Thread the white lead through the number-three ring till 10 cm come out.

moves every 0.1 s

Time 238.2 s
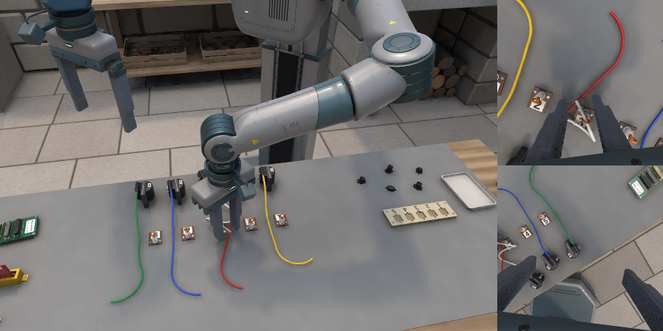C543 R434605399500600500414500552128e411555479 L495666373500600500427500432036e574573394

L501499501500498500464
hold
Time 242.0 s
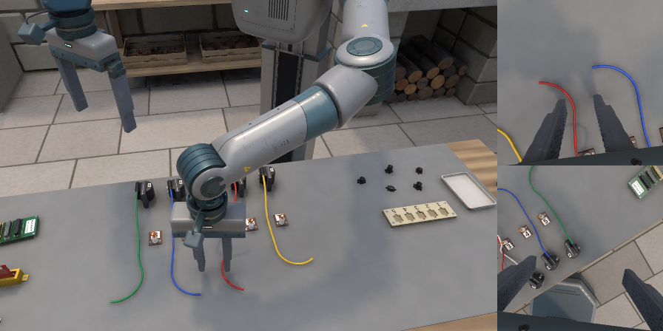C543 R434605399500600500414500552128e411555479 L490663349500600500400500497040e559575396

L512490492500461500480e501495500
L512495493500457500500e500498500
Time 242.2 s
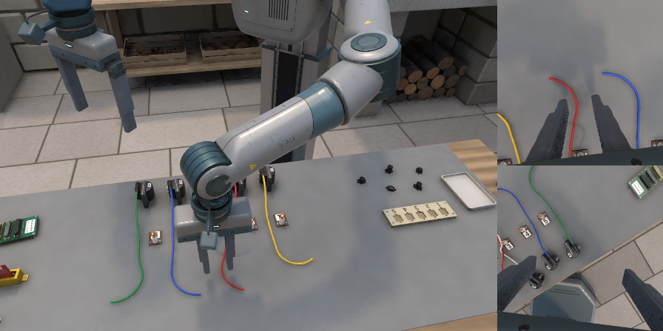C543 R434605399500600500414500552128e411555479 L492661348500600500403500475020e560574396

L512496492500459500500
L510497494500468500500
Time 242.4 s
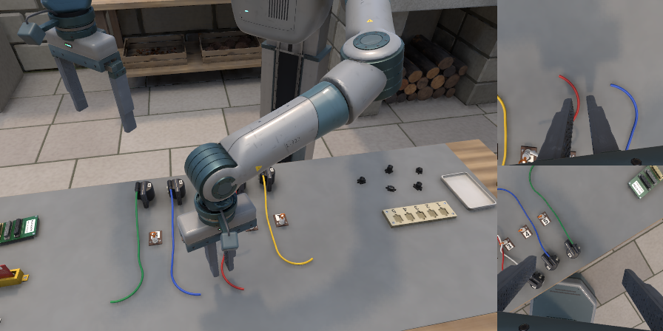C543 R434605398500600500414500552128e411555479 L494660346500600500413500451020e561573396

L508497496500478500500
hold
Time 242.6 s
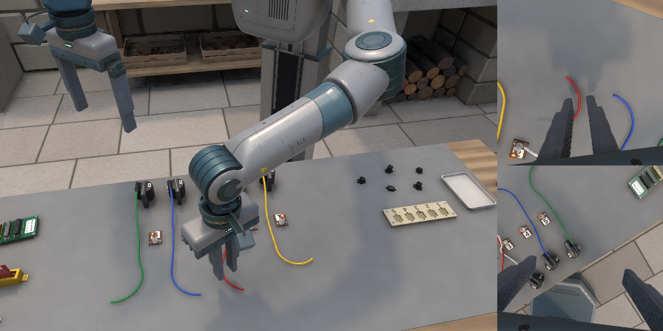C543 R434605398500600500414500552128e411555479 L496660345500600500422500438020e562573396

L502498501500495500500
hold
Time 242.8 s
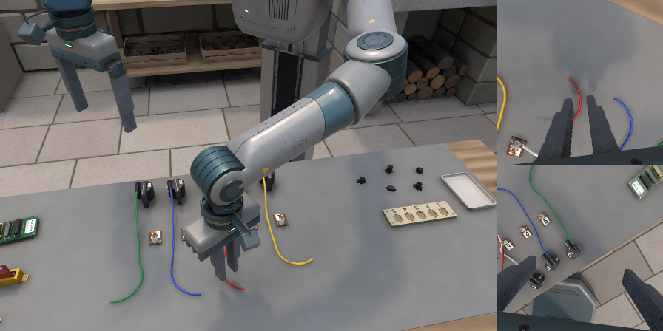C543 R434605398500600500414500552128e411555479 L496660345500600500424500435020e562573396

L500499502
hold
hold
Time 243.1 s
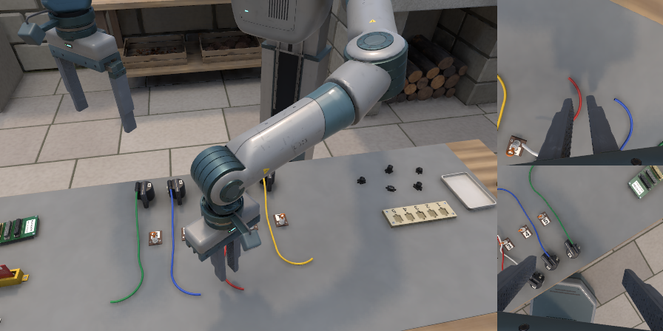C543 R434605398500600500414500552128e411555479 L496660345500600500425500434020e562573396

L500503502
L500508502
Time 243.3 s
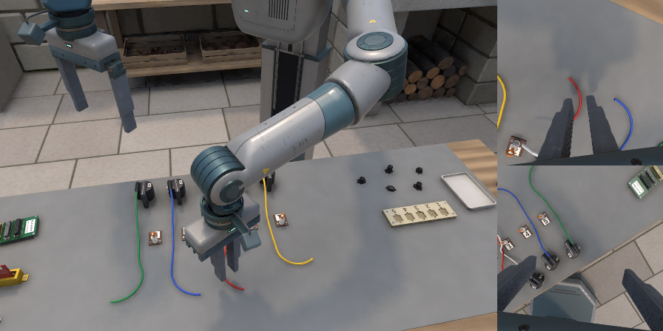C543 R434605398500600500414500552128e411555479 L496660345500600500425500434020e562573396

L500515502
L501520502
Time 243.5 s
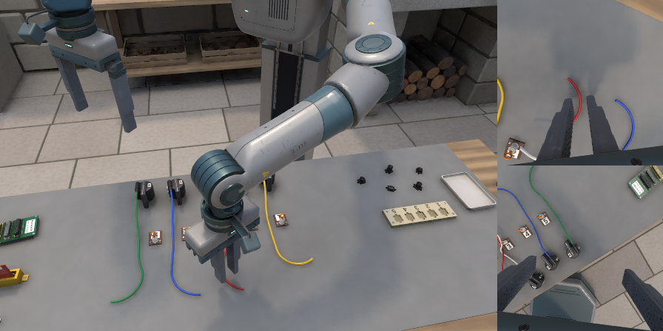C543 R434605399500600500414500552128e411555479 L496663345500600500425500434020e562575396

L501519502
L501514501
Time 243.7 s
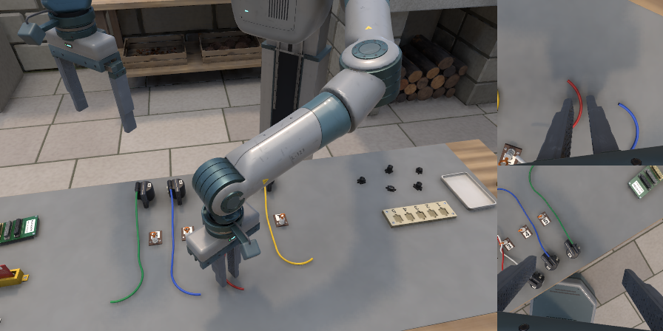C543 R434605398500600500414500552128e411555479 L496667345500600501425500434020e561577396

L500509501499500500500
L500506502
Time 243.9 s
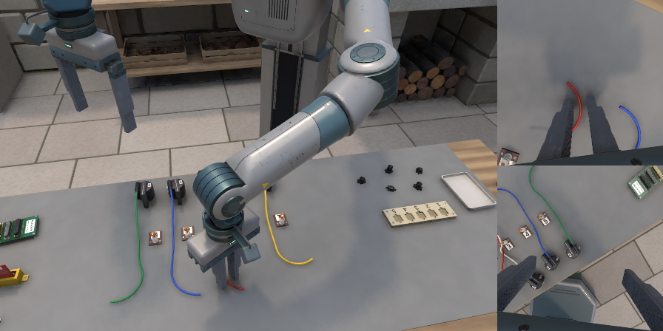C543 R434605398500600500414500552128e411555479 L496669345500600500425500434020e561579396

L500503502
L500501502500500500480
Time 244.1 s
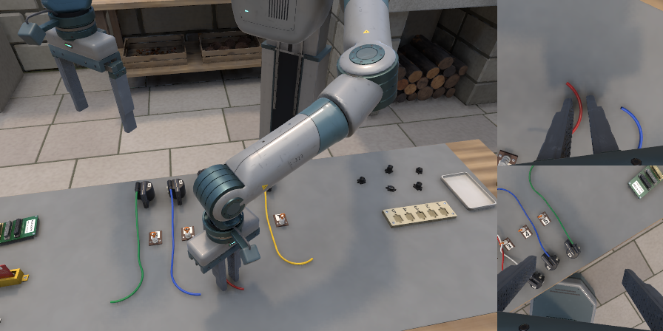C543 R434605399500600500414500552128e411555479 L496670345500600500425500434020e561579397

hold
hold
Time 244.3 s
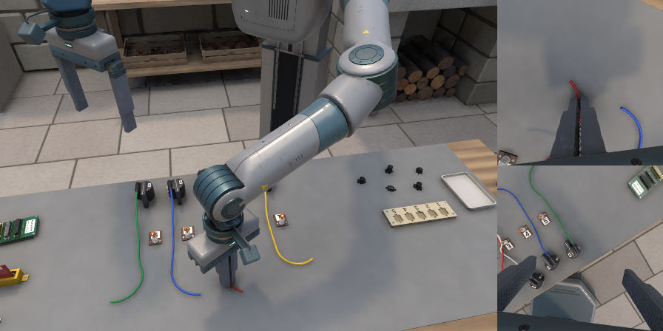C543 R434605399500600500414500552128e411555479 L496670345500600500424500434003e561579397

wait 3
L504498502500497500500
L509496502500495500500
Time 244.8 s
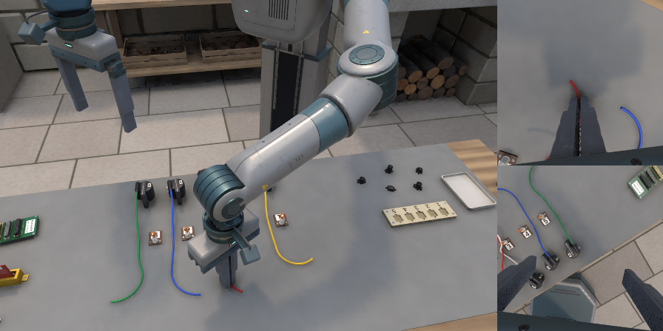C543 R434605399500600500414500552128e411555479 L496670345500600500425500434003e561579396

L518494503500490500500
L524493504500486500500e522491497
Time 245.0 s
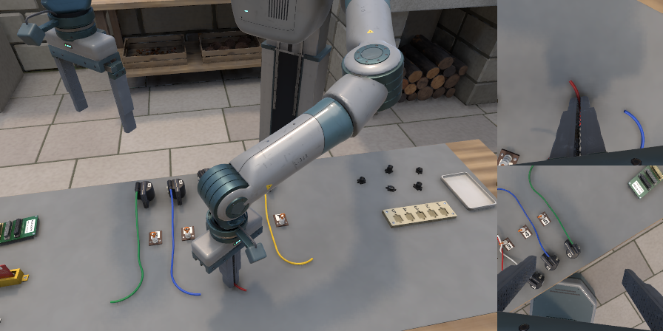C543 R434605398500600500414500552128e411555479 L499669345500600500428500430003e564578396

L528495504500483500500e524492497
L528499504500484500500e523497498
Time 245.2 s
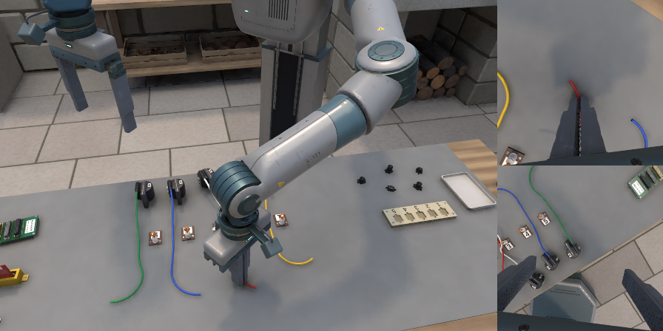C543 R434605399500600500414500552128e411555479 L504668345500600500436500423003e570576395

L523501504500487500500
L516502503500491500533
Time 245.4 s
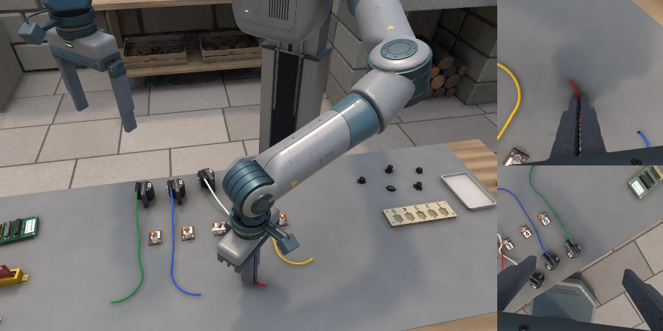C543 R434605399500600500414500552128e411555479 L508669346500600500443500418003e574576395

L508501502500495500500
L504500501
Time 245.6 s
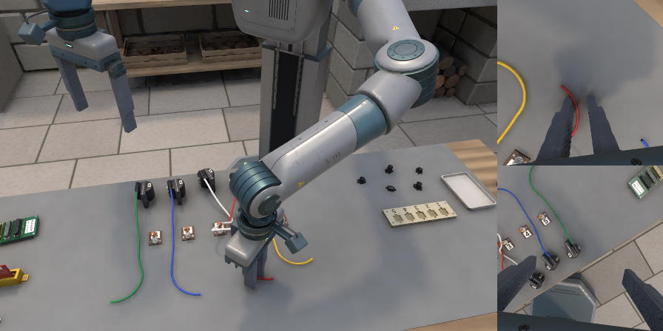C543 R434605398500600500414500552128e411555479 L510669346500600500446500416036e576576395

hold
hold
hold
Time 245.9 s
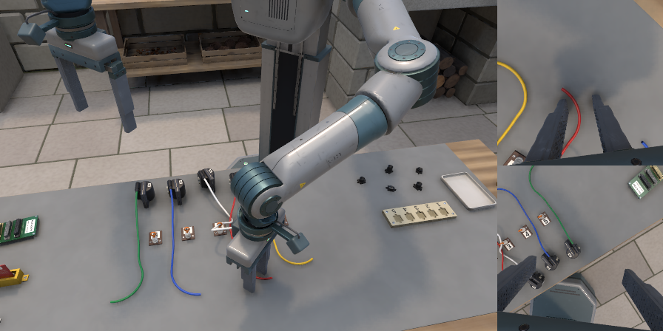C543 R434605398500600500414500552128e411555479 L510669346500600500447500415036e577576395

L500494502
L500487502
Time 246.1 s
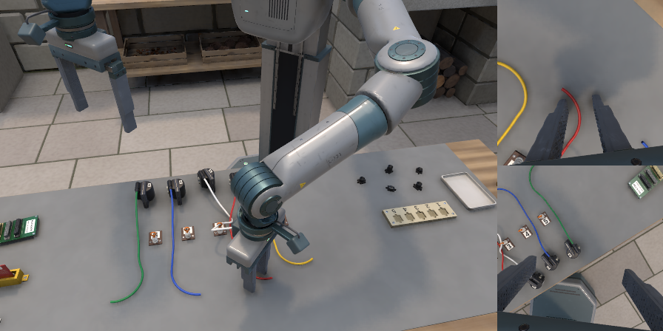C543 R434605398500600500414500552128e411555479 L511669346500600500447500415036e577576395

L500475501
L499465502
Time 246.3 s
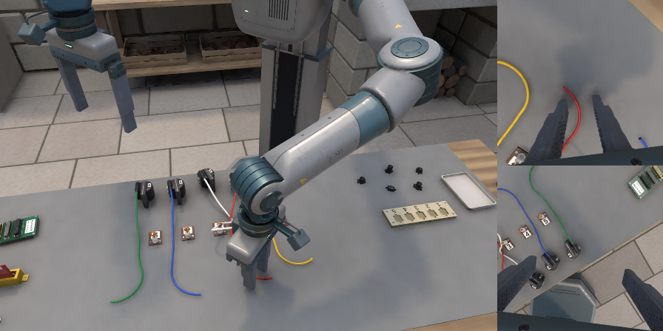C543 R434605398500600500414500552128e411555479 L510666346500600500446500416036e578574395

L499457503
Re503502498 L499453505500500500540e501476499
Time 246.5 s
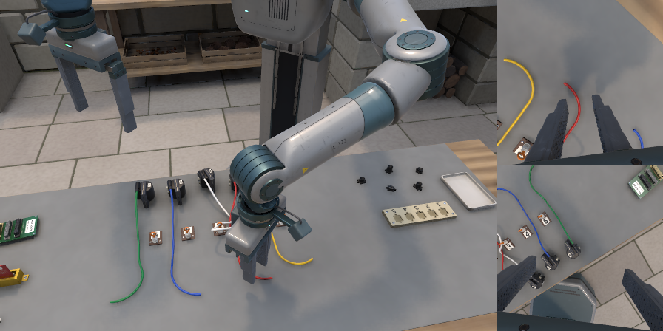C543 R434605398500600500414500552128e411555479 L510659346500600499446499416036e579571394

L497451511500504500540
L494451518500509500540
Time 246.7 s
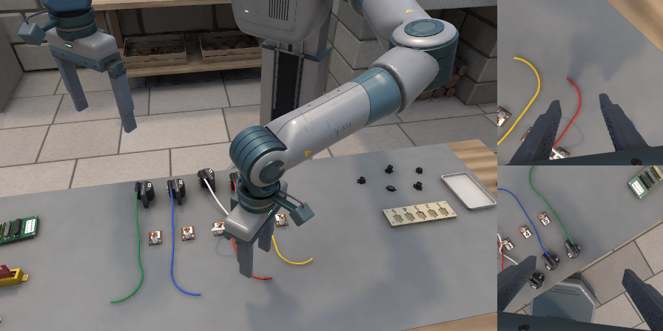C543 R434605398500600500414500552128e411555479 L510651347500600499446499416072e581566394

L491452526500515499540
L489455532501518499540
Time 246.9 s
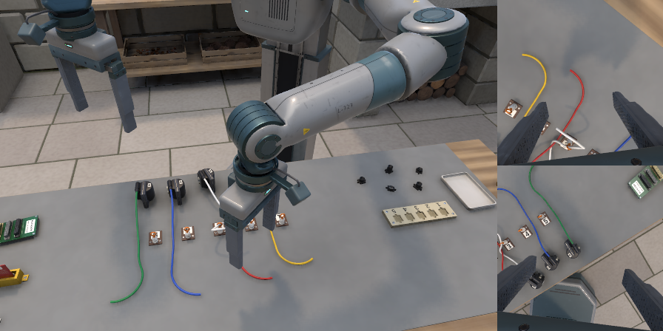C543 R434605398500600500414500552128e411555479 L509642351500600499439499421111e582561394

L488459534501518499517e498478501
L488465531501517500500
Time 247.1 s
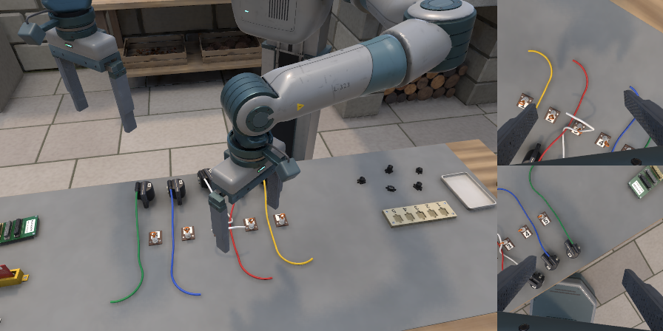C543 R434605399500600500414500552128e411555479 L507635357500600499430500428128e583557394

L491474524501513500500
L494482517501509500500
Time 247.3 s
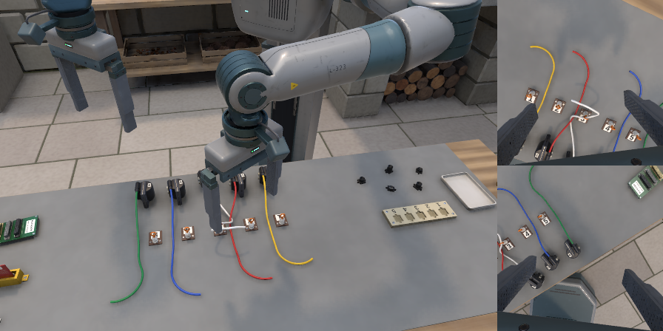C543 R434605399500600500414500552128e411555479 L505630361500600499424500435128e584554395

hold
hold
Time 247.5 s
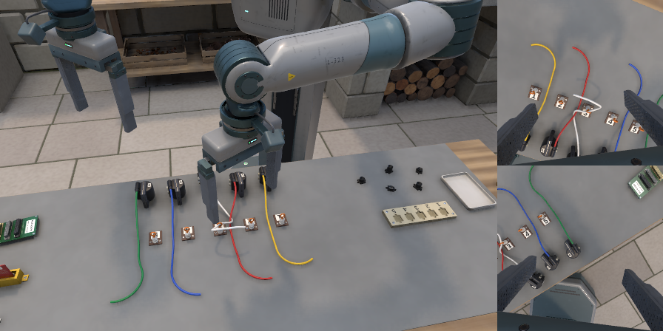C543 R434605399500600500414500552128e411555479 L504628363500600500422500438128e584553395

L500498502500500500500
hold
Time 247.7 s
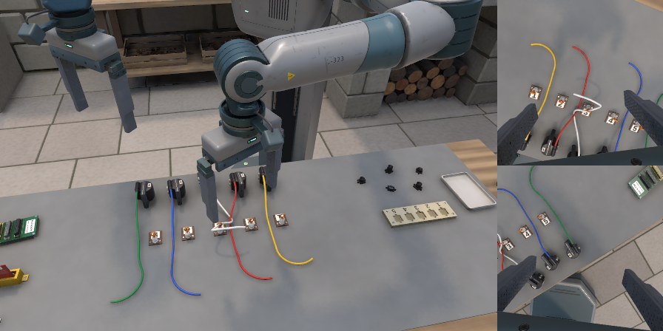C543 R434605398500600500414500552128e411555479 L504628363500600500422500438128e584553395

hold
hold
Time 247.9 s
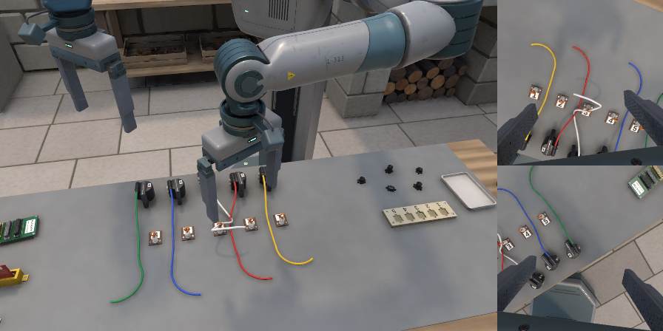C543 R434605398500600500414500552128e411555479 L504627363500600500422500438128e584553395

hold
hold
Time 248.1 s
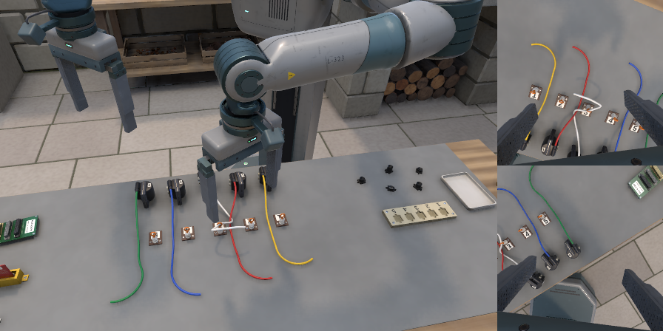C543 R434605398500600500414500552128e411555479 L504627363500600500422500438128e584553395

hold
hold
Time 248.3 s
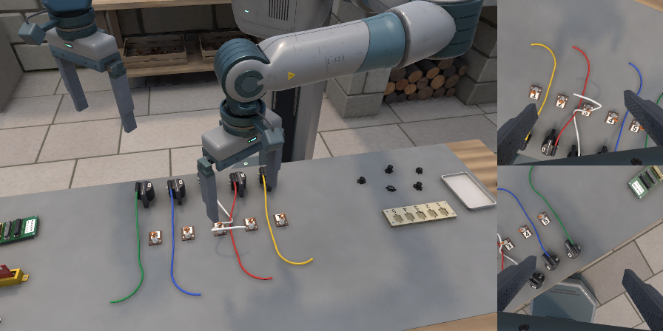C543 R434605398500600500414500552128e411555479 L504627363500600500422500438128e584553395

done
